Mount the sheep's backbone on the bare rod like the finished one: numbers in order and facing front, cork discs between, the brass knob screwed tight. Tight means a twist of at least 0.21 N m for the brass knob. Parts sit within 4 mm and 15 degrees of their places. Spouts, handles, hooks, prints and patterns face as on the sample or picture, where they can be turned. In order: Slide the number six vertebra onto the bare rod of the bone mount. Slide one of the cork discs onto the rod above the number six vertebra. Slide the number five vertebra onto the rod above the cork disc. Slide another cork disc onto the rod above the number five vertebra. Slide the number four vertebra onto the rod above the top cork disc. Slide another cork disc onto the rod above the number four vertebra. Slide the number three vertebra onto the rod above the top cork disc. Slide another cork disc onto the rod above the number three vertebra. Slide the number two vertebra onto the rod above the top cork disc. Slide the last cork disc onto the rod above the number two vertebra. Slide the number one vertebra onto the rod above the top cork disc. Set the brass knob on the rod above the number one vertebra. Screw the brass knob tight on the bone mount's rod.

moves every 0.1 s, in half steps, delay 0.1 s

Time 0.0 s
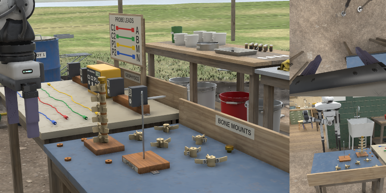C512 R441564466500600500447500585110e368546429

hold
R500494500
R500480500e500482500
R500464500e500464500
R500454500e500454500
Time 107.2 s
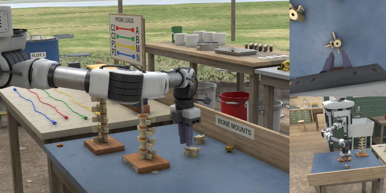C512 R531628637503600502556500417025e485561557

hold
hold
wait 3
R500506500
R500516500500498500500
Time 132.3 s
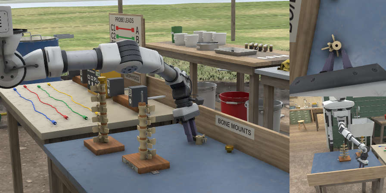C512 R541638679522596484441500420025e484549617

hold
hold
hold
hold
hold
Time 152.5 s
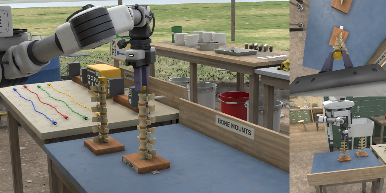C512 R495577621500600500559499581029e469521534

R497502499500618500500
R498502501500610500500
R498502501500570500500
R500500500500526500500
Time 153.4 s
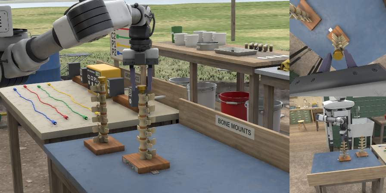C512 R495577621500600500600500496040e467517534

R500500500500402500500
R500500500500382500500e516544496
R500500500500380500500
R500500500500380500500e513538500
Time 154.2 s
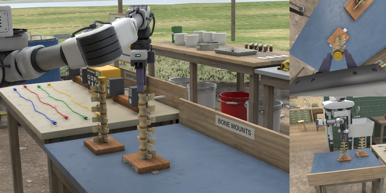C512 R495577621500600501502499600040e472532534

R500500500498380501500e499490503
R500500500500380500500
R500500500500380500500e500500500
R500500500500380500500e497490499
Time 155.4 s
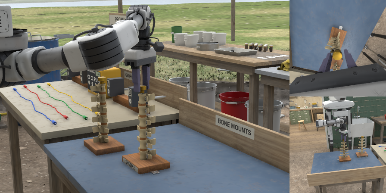C512 R495577621500600500454500411040e473534534

R500500500500380500500e501502502
R500500500500380500500e498494501
R500500500500380500461e500502500
R500500500500380500500
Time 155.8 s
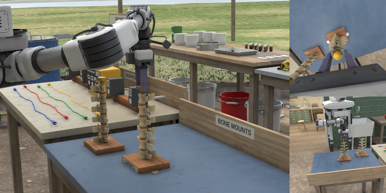C512 R495577621500600500540500408040e473533534

R500500500500386500500e508530502
R500500500500428500500
R500502500500474500500
hold
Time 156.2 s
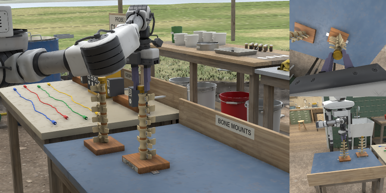C512 R495577621500600500587500451029e474538534

hold
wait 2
R500502500500550500500
R500502500500600500500e493476495
R500502500500618500500e489460497
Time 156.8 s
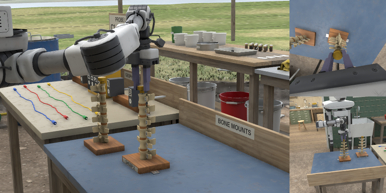C512 R495577621500600500573500432029e474537534

R500502500500618500500
R500502500500620500500e489466497
R500502500500620500500e487462498
R500502500500620500500e486460499
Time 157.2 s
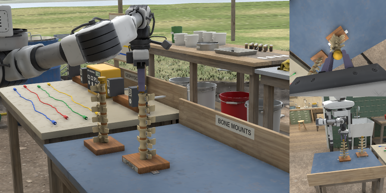C512 R495577621500600500494500400029e472530534

R502502499500620500500
R501502497500620500500e487464500
R501502497500620500500e495486498
R501502497499620498500
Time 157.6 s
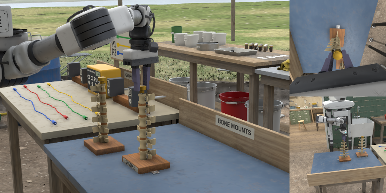C512 R495577621500600500419500442029e469522534

R499502498499618498500e500502500
R499502498500618500500
R498502496500620500500e501508497
R498502496500620500500
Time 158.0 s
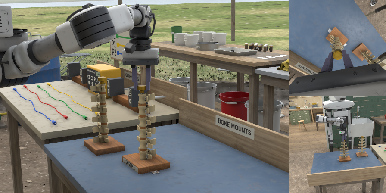C512 R495577621500600501403500526029e469521534

R498502496498620501500e500500500
R498502496498620501500e500500500
R496502497498618501500e502506499
R496502497498618501500e501500502
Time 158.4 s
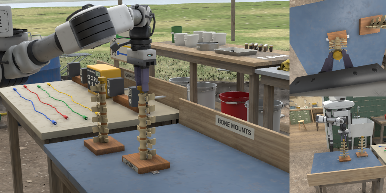C512 R495577621500600501459499591029e469521534

R496502497498620501500e499494503
R497502499500620500500e500500500
R497502499501620502500e500502500
R497502499501618502500e502506499
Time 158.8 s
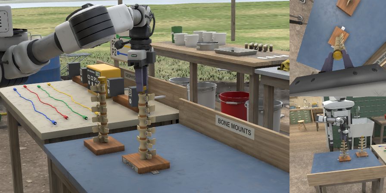C512 R495577621500600501545499589029e469520534

R497502499500618500511
R497502499500620500500
R498502501500612500500
R498500501500570500500
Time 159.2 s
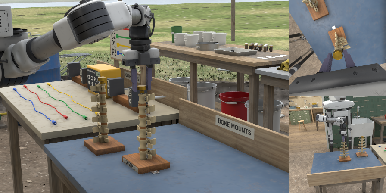C512 R495577621500600501598500522040e468518534

R500498500500526500500
R500500500
hold
hold
hold
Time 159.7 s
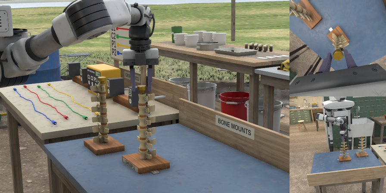C512 R495577621500600500600500501040e467515535

R500500500500450500500e505514497
R500500500500400500500
R500500500500380500500e516544496
R500500500500380500500
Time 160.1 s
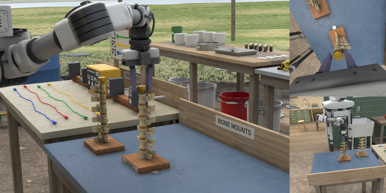C512 R495577621500600501589500546040e468519534

R500500500500380500500e515542499
R500500500500380500500
R500500500500380500500e513536502
R500502500498380501500
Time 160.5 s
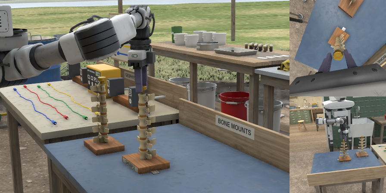C512 R495577621500600501520499598040e471528533

R500500500498378501500e512532505
R500500500500378500500e504510503
R500500500500380500500e499498498
R500500500500380500500e503508501
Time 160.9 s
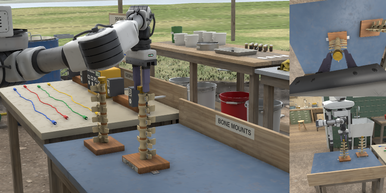C512 R495577621500600501435499576040e473534534

R500500500500380500500e498492501
R502500499500380500500e498492501
R500500500500380500500e500498500
R500500500500380500500e500500500
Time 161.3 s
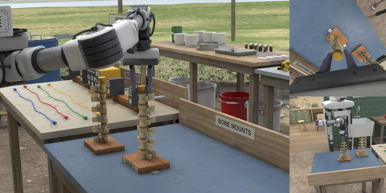C512 R495577621500600500400500498040e473533534

R500500500500380500500e502508499
R500500500500380500500e500500500
R500500500500378500500e498492501
R500500500500378500500e501508497
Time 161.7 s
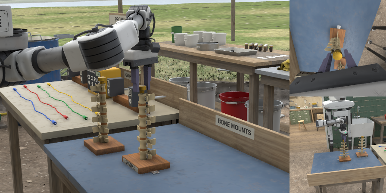C512 R495577621500600500439500421040e473534534

R500500500500380500500e499498498
R500500500500380500500e499498498
R500500500500380500500e502508499
R500500500500380500461e498500496
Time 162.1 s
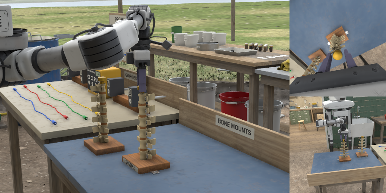C512 R495577621500600500524500403040e473533534

R500500500500380500500e499500498
R500500500500388500500
R500500500500428500500e505520502
hold
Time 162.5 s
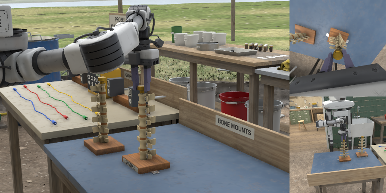C512 R495577621500600501588500452029e474536534

R500500500500496500500
hold
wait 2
R500500500500550500500e495486496
R500500500500600500500e491470496
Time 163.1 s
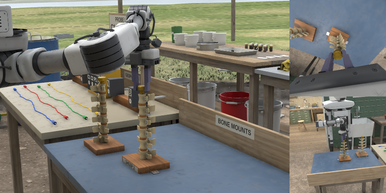C512 R495577621500600500590500457029e474536534

R500500500500620500500e489464497
R500500500500620500500e489466497
R500500500500620500500e487462498
R500500500500620500500e486458499
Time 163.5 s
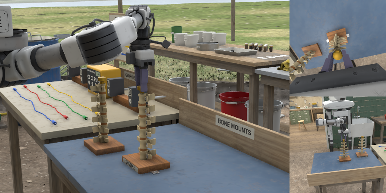C512 R495577621500600500531500405029e472530534

R500500500500620500500
R500500500500620500500e485460501
R501500497500622500500e493484499
R501500497500622500500
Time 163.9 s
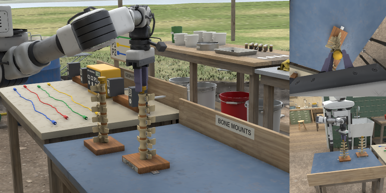C512 R495577621500600500446500416029e469521534

R501502497499620498500e504508498
R499502498499620498500
R499502498500620500500e499502498
R498502496500622500500e496498497
